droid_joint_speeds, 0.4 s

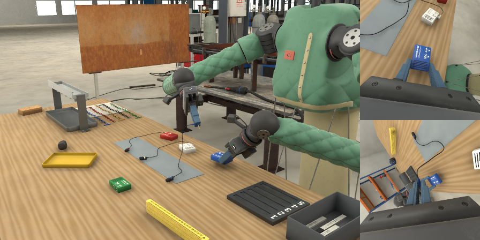R joints 59 32 -63 108 -106 53 -90, 765 93 993, 22 77 -60, -30 -54 -79, 7. L joints 28 44 -28 111 -96 77 -41, 720 210 887, 11 -68 -73, -98 -18 2, 44. Torso joints 681. Camera 1443 1082 1369, -50 -81 -29, -85 53 -2

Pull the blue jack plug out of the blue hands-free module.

[0.00, 0.00, 0.00, 0.00, 0.00, 0.00, 0.00, 1.00, -0.04, -0.01, -0.02, -0.03, -0.02, -0.03, -0.11, 0.40, 0.000]
